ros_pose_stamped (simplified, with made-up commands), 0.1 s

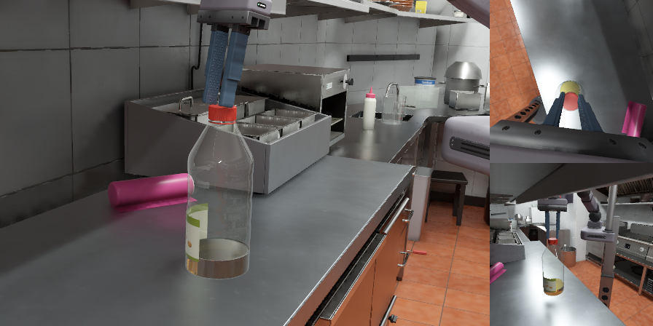R 199 573 300, -6 17 -98, 95 31 0, 32. Camera -721 914 414, 90 -38 -22, -38 -92 4
pose: {position: {x: 0.1995, y: 0.5726, z: 0.3000}, orientation: {x: -0.586, y: -0.805, z: -0.053, w: 0.073}}
gripper: {position: 0.0323}

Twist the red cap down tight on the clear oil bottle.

pose: {position: {x: 0.2010, y: 0.5743, z: 0.2755}, orientation: {x: -0.646, y: -0.760, z: -0.047, w: 0.062}}
